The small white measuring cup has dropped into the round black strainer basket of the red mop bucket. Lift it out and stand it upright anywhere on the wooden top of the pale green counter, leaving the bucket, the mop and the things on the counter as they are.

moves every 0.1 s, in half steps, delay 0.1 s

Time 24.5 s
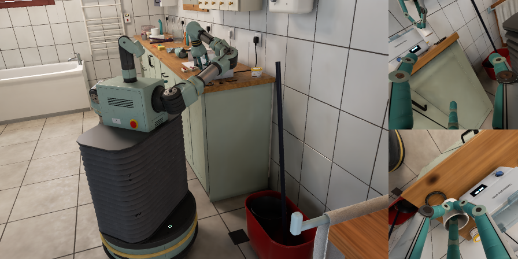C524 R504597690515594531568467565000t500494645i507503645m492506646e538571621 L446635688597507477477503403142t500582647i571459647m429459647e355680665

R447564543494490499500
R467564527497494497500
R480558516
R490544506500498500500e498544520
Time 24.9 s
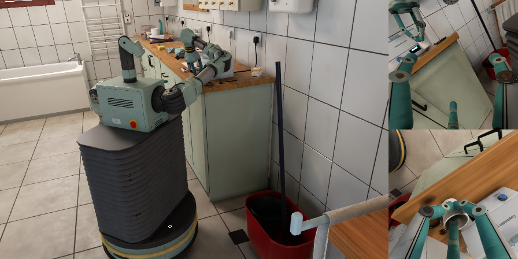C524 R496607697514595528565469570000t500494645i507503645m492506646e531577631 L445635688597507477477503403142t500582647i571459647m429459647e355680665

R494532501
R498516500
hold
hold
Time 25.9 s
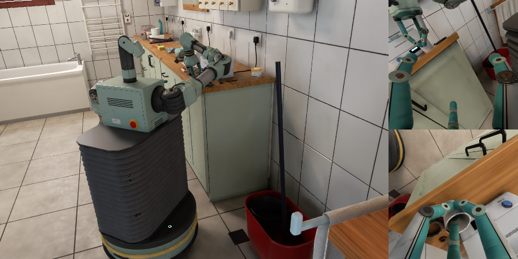C524 R494611698514595529564469570000t500494645i507502645m493507645e531582634 L445635688597507477477503403142t500582647i571459647m429459647e355680665

R502498498t500498499i502502500m498501500
R501484496t500497499i503502499m497500499
R499472494502500498500t500491500i506504500m493502500
R498456489t500491501i507505501m492502501
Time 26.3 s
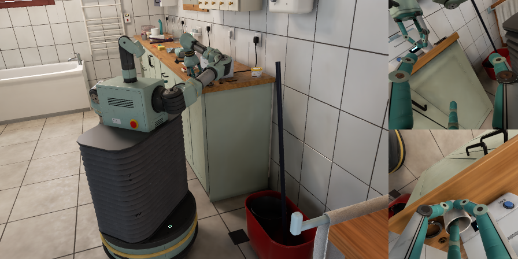C524 R495612698514595528564470570005t500491645i510504646m491509646e531582634 L446635688597507477477503403142t500582647i571459647m429459647e355680665

R496438483t500484501i513509501m486506501
R488424471t500479501i518511501m481509501
R480416454t500474500i522514500m477512500e489430475
R474420443t500473500i524515500m475514500e491426465
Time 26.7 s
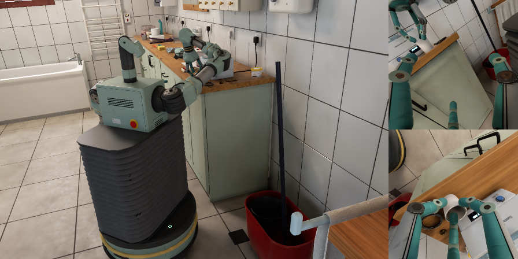C524 R494603696515594529564468570035t500474646i521512646m478514646e530574631 L446635688597507477477503403142t500582647i571459647m429459647e355680665

R471432436t500476500i522513500m478512500e495426458
R472450440i515509500m486508500
R475466447
R482478461
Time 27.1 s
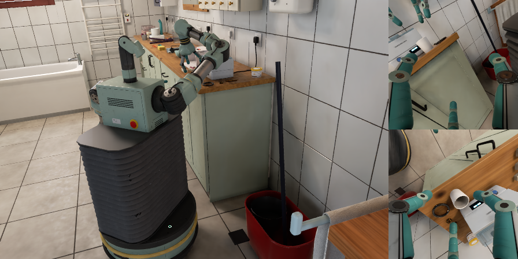C524 R489592687515594530564468570094t500444647i547527647m452528647e529562625 L445635688597507477477503403142t500582647i571459647m429459647e355680665

hold
hold
hold
R501498496
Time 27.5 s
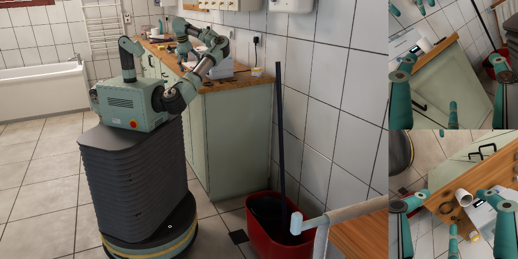C524 R487589682515594529564468570100t500442647i550529647m450529647e528558622 L446635688597507477477503403142t500582647i571459647m429459647e355680665

hold
hold
hold
hold
hold
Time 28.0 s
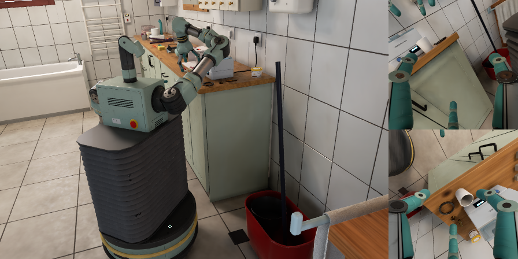C524 R487589682515594529564468570100t500442647i550529647m450529647e529558622 L446635688597507477477503403142t500582647i571459647m429459647e355680665

hold
hold
hold
hold
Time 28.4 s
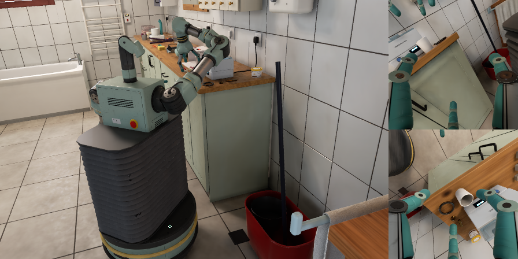C524 R487589682515594529564468570100t500442647i550529647m450529647e529558622 L446635688597507477477503403142t500582647i571459647m429459647e355680665

done
